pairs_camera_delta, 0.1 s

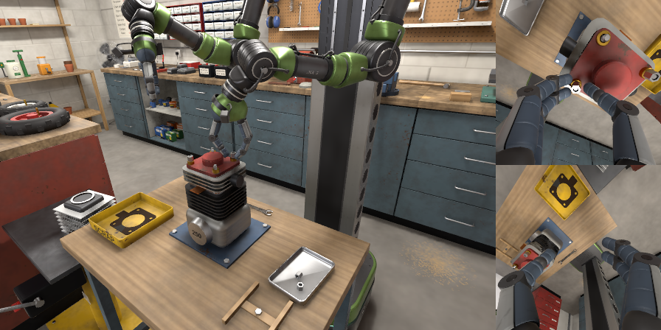R -274 -208 826, 4 90 44, -28 -41 87, 70, tips 0 -45 145, 12 43 147, -12 43 146. L -42 -34 746, 3 91 41, -99 -4 16, 16, tips 0 16 145, 12 -17 146, -12 -18 147. Base. Camera 549, -4 -90 -44

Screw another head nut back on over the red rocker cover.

R: position x=-1 y=+1 z=+0 rotation rx=+0.0 ry=+0.0 rz=-0.1 grip=+1 thumb thumb_x=+0 thumb_y=+0 thumb_z=+0 index index_x=+0 index_y=+0 index_z=+0 middle middle_x=+0 middle_y=+0 middle_z=+0 | L: position x=-2 y=+0 z=-3 rotation rx=+0.1 ry=-8.4 rz=-4.4 grip=-5 thumb thumb_x=+0 thumb_y=-2 thumb_z=+1 index index_x=+0 index_y=+5 index_z=+0 middle middle_x=+0 middle_y=+5 middle_z=+0 | base forward=+0 left=+0 turn_left=+0.0
